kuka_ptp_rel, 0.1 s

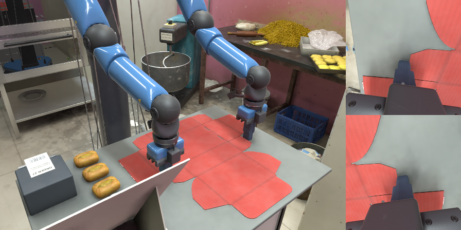R joints -5 36 40 0 -77 2, 619 -166 45, -1 -1 -100, 6 -100 0, 0. L joints -3 36 40 0 -77 0, 619 189 45, -2 1 -100, -5 -100 -1, 0. Torso joints 845. Base. Camera 1125 -507 604, -70 51 -50, 59 81 0

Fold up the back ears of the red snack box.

R: PTP_REL {A1 -0.11, A2 -3.44, A3 6.78, A4 -0.15, A5 -0.74, A6 0.15}
L: PTP_REL {A1 -0.05, A2 -3.34, A3 6.78, A4 0.13, A5 -0.93, A6 0.07}
L: GRIP(0.1)
